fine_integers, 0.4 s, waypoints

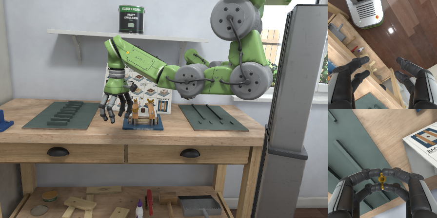R 366 -533 972, 1 -2 -100, 99 -12 2, 0, tips 19 -8 130, 18 6 130, -18 8 130, -18 -8 131. L 482 127 1024, 0 -1 -100, 25 97 -1, 60, tips 18 38 147, 18 -38 147, -18 -38 146, -18 38 146. Base. Camera 20 953 1323, 30 -91 -27, -94 -33 6
36625,-53282,97185,23346,20663,-34,0,1853,-828,12962,1842,646,13028,-1842,765,12997,-1842,-755,13060,48179,12702,102371,3931,31152,-85,5956,1836,3803,14671,1842,-3753,14664,-1842,-3798,14636,-1842,3779,14630,0,0,0

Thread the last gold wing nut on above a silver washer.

40577,-43414,99185,23550,20863,-16,0,1846,804,11674,1842,-2049,10675,-1842,-1941,10674,-1842,2073,10620,48205,12619,102373,3930,31138,-99,6003,1836,3798,14675,1842,-3768,14625,-1842,-3797,14596,-1842,3795,14608,36,-50,-4
